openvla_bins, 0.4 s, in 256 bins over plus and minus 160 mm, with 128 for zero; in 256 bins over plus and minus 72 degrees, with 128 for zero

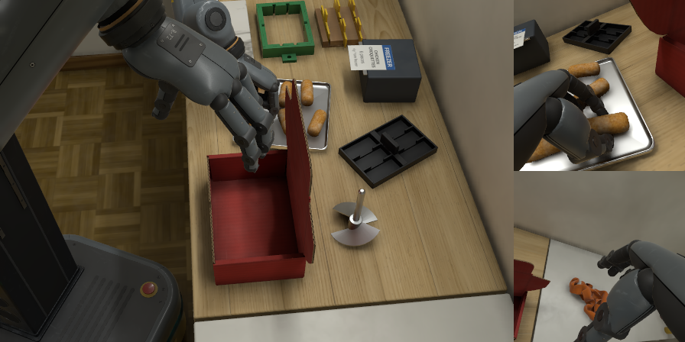R -50 -51 672, 1 62 79, 93 28 -22, 96, tips 17 -13 122, 29 106 123, 6 107 125, -18 107 121. L -1 -105 1268, -6 86 51, -100 -4 -4, 10, tips 17 -28 123, 25 -64 124, 6 -44 70, -13 -40 62. Base. Camera 1774, -1 -61 -79

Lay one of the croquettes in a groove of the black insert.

128 128 128 128 128 128 255 128 128 128 128 128 128 128 128 128 128 128 128 128 123 121 128 128 128 0 128 128 128 128 128 128 128 128 125 128 127 125 128 128 128
